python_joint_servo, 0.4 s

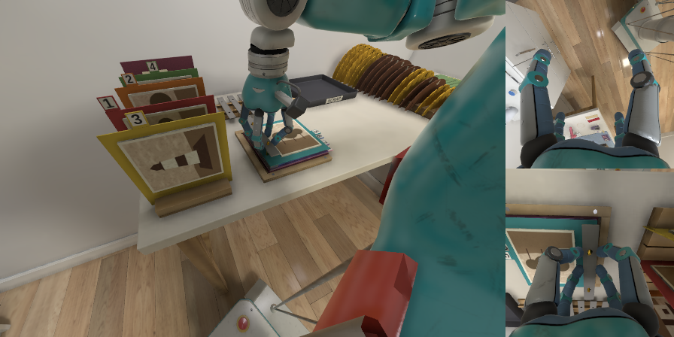R joints 30 59 -44 128 62 -97 39, 323 -282 35, 0 -1 -100, 91 41 -1, 28, tips 0 -21 123, 22 0 123, 0 21 123, -21 0 123. L joints 81 105 -58 110 -67 103 -62, 344 467 347, 0 1 -100, 0 -100 -1, 126, tips 0 73 123, 73 0 123, 0 -73 123, -73 0 123. Torso joints 475. Base. Head -45 46. Camera 133 -57 247, 49 -49 -72, -71 -71 0
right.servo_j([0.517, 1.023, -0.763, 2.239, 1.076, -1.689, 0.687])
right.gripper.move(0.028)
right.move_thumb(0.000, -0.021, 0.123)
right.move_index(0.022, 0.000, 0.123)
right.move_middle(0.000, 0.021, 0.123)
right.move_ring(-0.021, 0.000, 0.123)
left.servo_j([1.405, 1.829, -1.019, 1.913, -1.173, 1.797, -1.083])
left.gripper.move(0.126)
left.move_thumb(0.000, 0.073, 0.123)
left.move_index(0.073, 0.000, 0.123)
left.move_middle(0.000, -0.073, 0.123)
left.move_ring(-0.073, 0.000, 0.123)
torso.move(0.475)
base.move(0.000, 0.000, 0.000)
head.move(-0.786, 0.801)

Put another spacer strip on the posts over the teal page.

right.servo_j([0.513, 1.025, -0.765, 2.236, 1.072, -1.684, 0.683])
right.gripper.move(0.013)
right.move_thumb(0.000, -0.018, 0.122)
right.move_index(0.017, 0.000, 0.121)
right.move_middle(-0.001, 0.016, 0.121)
right.move_ring(-0.016, -0.001, 0.121)
head.move(-0.784, 0.801)
